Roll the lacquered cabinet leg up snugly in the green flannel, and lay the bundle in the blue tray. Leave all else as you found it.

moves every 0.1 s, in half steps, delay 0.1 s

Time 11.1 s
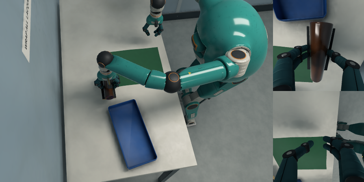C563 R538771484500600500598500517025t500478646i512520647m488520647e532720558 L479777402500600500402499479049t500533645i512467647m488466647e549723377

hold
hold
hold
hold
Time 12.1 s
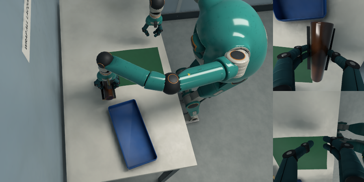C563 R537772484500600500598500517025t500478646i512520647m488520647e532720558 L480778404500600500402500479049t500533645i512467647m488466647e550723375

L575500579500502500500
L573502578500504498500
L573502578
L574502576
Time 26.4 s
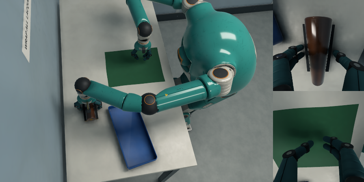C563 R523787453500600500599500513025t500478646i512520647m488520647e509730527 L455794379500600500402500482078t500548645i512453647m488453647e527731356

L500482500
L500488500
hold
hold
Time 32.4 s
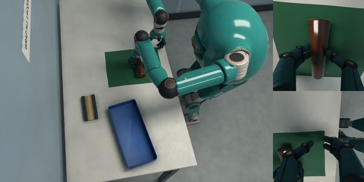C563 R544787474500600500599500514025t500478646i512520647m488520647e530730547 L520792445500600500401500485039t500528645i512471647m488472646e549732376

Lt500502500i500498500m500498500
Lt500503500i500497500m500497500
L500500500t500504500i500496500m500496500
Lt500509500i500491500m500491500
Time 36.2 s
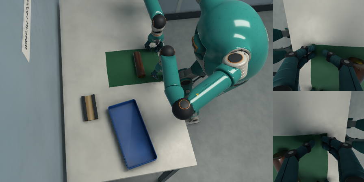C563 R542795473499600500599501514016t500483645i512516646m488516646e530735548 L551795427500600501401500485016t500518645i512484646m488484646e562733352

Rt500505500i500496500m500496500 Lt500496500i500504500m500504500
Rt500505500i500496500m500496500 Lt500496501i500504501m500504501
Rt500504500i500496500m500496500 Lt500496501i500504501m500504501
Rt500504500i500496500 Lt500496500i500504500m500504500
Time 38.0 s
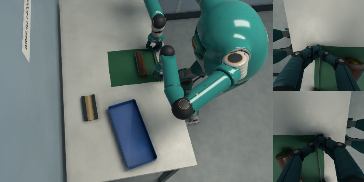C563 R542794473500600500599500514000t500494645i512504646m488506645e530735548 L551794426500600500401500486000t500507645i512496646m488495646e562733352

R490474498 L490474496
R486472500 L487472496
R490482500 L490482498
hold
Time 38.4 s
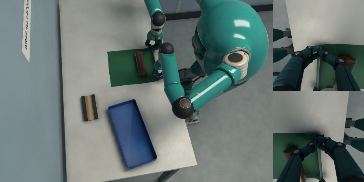C563 R540789473500600500599500514000t500494645i512505646m488506646e530731548 L548789426500600500401500485000t500507645i512496646m488495647e562730352

hold
hold
R482482497 L482482497
R463464494 L462464496
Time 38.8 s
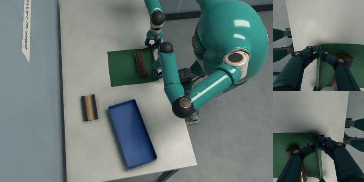C563 R539788473500600500599500514000t500494645i512505646m488506646e530731547 L548788426500600500401500486000t500507645i512496646m488495647e562729352

R451464492 L450464494
R447478491 L446476493
R443486491 L441486490e495488507
R440494492 L441494490e492492511
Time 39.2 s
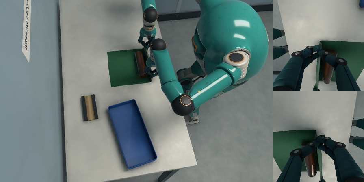C563 R528781471500600500599500514000t500495645i512505646m488506646e529727546 L537781425500600500401500486000t500507645i512496646m488495647e561726354

R442502493 L445502491e492498509
R451506492 L451508492
R461508494 L461508494
R470512497500500500500 L470512495
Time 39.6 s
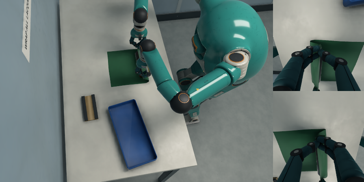C563 R518781470500600500599500514000t500495645i512505646m488506646e528728544 L526781423500600500401500485000t500507645i512496646m488495647e559725356

R476514498 L474514496
R478514496 L478514496
R484510497t500505497i500497498m500498499 L486510498t500494497i500504498m500504498
R492504499t500495499i500506499m500506500 L494506499t500504499i500494500m500494500
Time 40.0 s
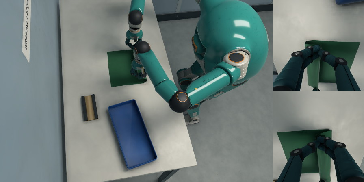C563 R511784469500600500599500514000t500494645i512505646m488506646e528729542 L519784422500600500401500486000t500507645i512496646m488496646e558727358

R496500499t500488500i500511500m500511501 L498504500t500510500i500488500m500488500
R496498499t500487501i500512501m500511501 L496502499t500511500i500487500m500487500
R496500499t500491501m500507501 L496502499i500491500m500487501
R496498499 L496498499m500491501
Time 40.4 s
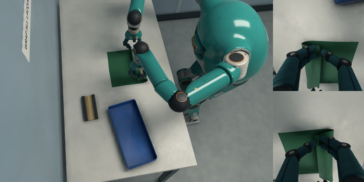C563 R510784469500600500599500514015t500483645i512515646m488516646e528729541 L518784422500600500401500485013t500516645i512485646m488486646e558727358

R496484499i500501500e500484500 L496484499i500499500m500493501
R496470497500498502500t500501500i500499500 L496470501502500502500i500499500m500496500
R501468494498498514500t500504499i500496499m500497499 L501468506500502512500t500497499i500502499m500503499
R510474487496498524500t500501500i500499500m500499500 L506474511498504524500t500499500i500501500m500503500
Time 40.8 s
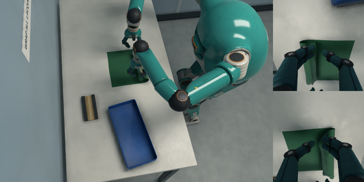C563 R509780468498600500599502515018t500482645i512517647m488517647e528727541 L518780422498600500401498486021t500518645i512483646m488479646e558725358

R513484484493496529500 L510482514497504532500m500504501
R515494484493496531500 L512490514496504534500i500499501m500499501
R517500485494496534500 L512496514497504532500t500496499i500503499m500502499
R517500485494494534500 L512500514497504532500t500501500i500499500m500501499
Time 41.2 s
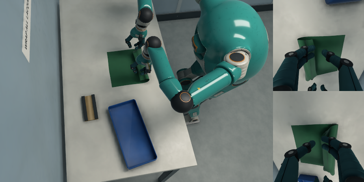C563 R512777465476597495595525517016t500483645i512516647m488516646e528724543 L519777425475597498404475489018t500517645i512483646m488481647e559723356

R517500483493494533500 L512500514497504532500t500498499i500502499m500504499
R519502483493496533500 L514500516496504534500t500495498i500504499m500506499
R519502485493496531500 L514500516496504534500t500491497i500507498m500508498
R517502485495496532500 L512500514496504534500
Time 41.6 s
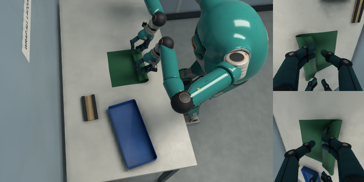C563 R515777461453587489585549518016t500483645i512516647m488516647e528725541 L522776428452587497413452493010t500513643i512486645m488486645e560723355

R515502484494496534500 L512502514494504534500t500505503i500497502m500497502e488510512
R515502482493496531500 L512502514497504530500m500495502e489510516
R510500489495496519500 L507498509499504518500m500495502
hold
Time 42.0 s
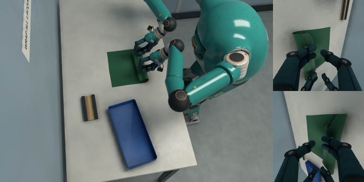C563 R518777457435574483572568518016t500483645i512516647m488516647e526728536 L524776431433574498426433497012t500515645i512486646m488486646e558726358

L500502500
Lt500501500i500499500
R500502502 L498502502
R496512512500504500500 L490512509500502500500
R492524521500506500500 L483524515500504500500
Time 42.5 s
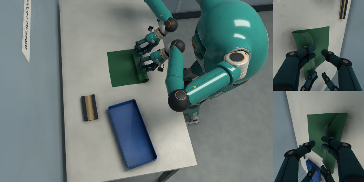C563 R518777457434573483571568518016t500483645i512516647m488516647e526729536 L524776432432573498427432497015t500517646i512484647m488485647e557726358

R495528517 L486526514500504500500
R499522506 L493522507
R500512498 L498514500
hold
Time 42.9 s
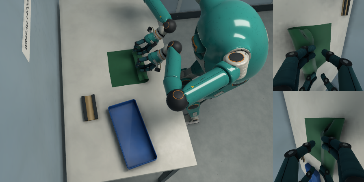C563 R517782461433573485571569516015t500483645i512516647m488515646e527732538 L521781434432573499427432499015t500517646i512485647m488485647e556730360

Lm500499500
Rm500503501 Li500496501m500498500
Ri500502500 L498502500
R486504498m500504501 L486504498500500502500i500495501
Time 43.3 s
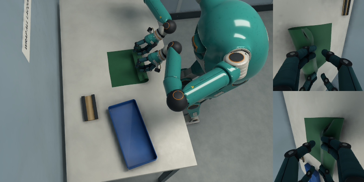C563 R517783460433573485571569516014t500483645i512514646m488514646e527732538 L521781434432573499427432499014t500517646i512487646m488486646e557730360

R470504497499500504500i500503501m500505502 L468504495499500506500m500498501
R464502496498502514500 L461504492500500514500i500494502
R466498496494502521500i500503501m500505502 L463502492500500522500m500498501
R470498497493500529500m500505502 L467502492499500528500i500492502m500497501e502516498
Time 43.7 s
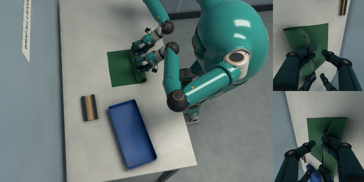C563 R513783460431571484569571516015t500483645i512515646m488514646e527732539 L516781434429571499429429499014t500517646i512487645m488485646e557731359

R474498498495500532500m500505501 L470502495499500532500e500518502
R476502498495500528500 L474502498499500528500e495498507
R476502498497500520500i500502501m500506501 L476504500501500520500m500496501e484452522
R476502498497500516500 L475504502501502516500i500494502e474398548
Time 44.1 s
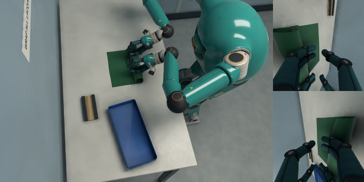C563 R506781459417553482552585511015t500483645i512515646m488514646e527735538 L509780432415553499447415499015t500517646i512485646m488485647e557732360

R470504497498500512500m500507502 L470502495500500512500e478398545
R464506496 L461504490e492448525
R460504495 L457504489e499482506
R458504495i500501500e501490506 L455504491i500496500
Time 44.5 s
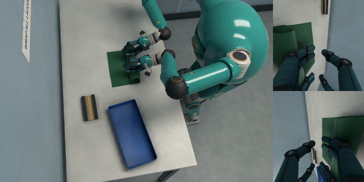C563 R500780458413546481545589510016t500483645i512517647m488516647e527736538 L502779432411546499454411500017t500517646i512483648m488483647e553715367

R458504497i500499500e501490504 L455504493500500502500m500501500
R458504497i500499499e501492504 L455504493i500498499
R472504497m500503500e500496502 L470502495i500501499m500502499
R488500500 L488494498
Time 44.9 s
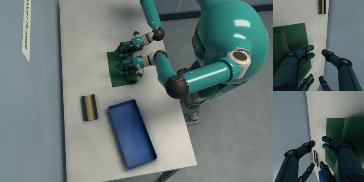C563 R492780457413546481545589510018t500483645i512517647m488518648e527734539 L493780430411545499455411500019t500517646i512480648m488482647e553714367

R500488502m500502499 L500482500500500500500i500503500
R504474503500500498500 L504470501500500498500i500503500
R516474503502500490500m500499499 L516474503500500488500
R530486503503502480500m500497499 L534488506502502478500
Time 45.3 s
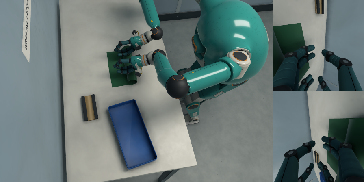C563 R490778457414547481546588510018t500483645i512516646m488520647e527732539 L491776430411546499454411500017t500517646i512482647m488484646e554711366

R540498505507502473500m500496500 L543498507501502472500
R540502505507502471500m500497500 L547504508499502469500i500501500
R540504505507502471500e498490498 L545504509501502470500e510468500
R539506506507502473500e499486496 L543506507501502472500e510470500
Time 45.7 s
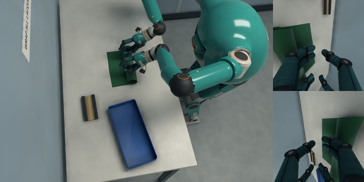C563 R497777457422560483559580512017t500483645i512516646m488517647e527727539 L498775431420560500440420500016t500517646i512483647m488484646e556705365

R528504505503502480500 L532504505499502480500
R510500500 L514502502500502490500
R502502500501500496500
R500502500
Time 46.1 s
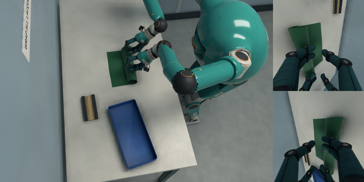C563 R504778458433573487571569514016t500483645i512516646m488516647e527725539 L507777432432573501427432501016t500517646i512484647m488484646e558701365

hold
hold
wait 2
R498502500
hold
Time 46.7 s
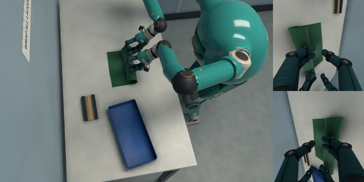C563 R504778458433573487572568514016t500483645i512516646m488516647e527725539 L507777432432573501427432501016t500517646i512484647m488484646e558701365

hold
hold
R500514500500498500500 L506516501500498500500
R502528502500496500500 L510530504500496500500
R502530502 L506530503500496500500
